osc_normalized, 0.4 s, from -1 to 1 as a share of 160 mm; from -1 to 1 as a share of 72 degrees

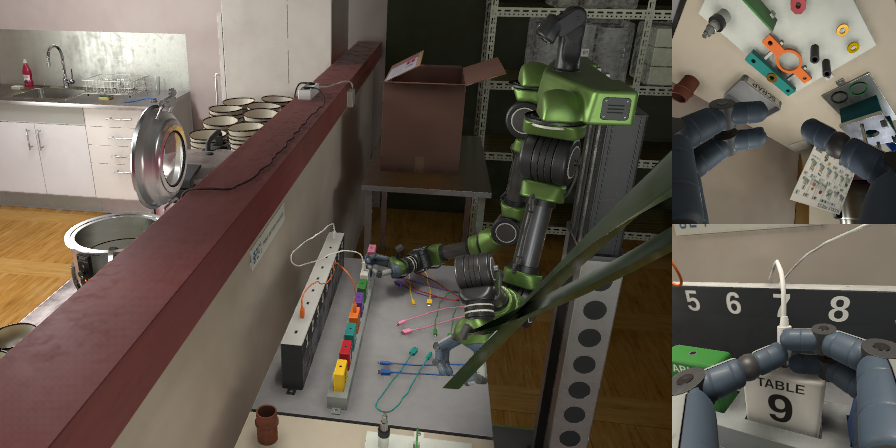R 573 -190 115, 96 26 8, 26 -96 9, 0, tips 0 -6 127, 12 6 128, -12 10 130. L 294 656 293, 36 20 -91, -65 75 -9, 25, tips 0 22 129, 12 -20 131, -12 -20 131. Base. Camera 360 1747 1097, 15 -91 -39, -99 -17 1

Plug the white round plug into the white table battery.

[-0.002, -0.001, 0.001, 0.000, 0.000, 0.000, 1.00, 0.000, 0.001, 0.006, 0.000, 0.000, 0.000, 0.000, 0.002, 0.007, -0.003, -0.001, 0.001, 0.000, 0.000, 0.000, 0.61, 0.000, 0.000, 0.000, 0.000, 0.000, 0.000, 0.000, 0.000, 0.000, 0.000, 0.000, 0.000]
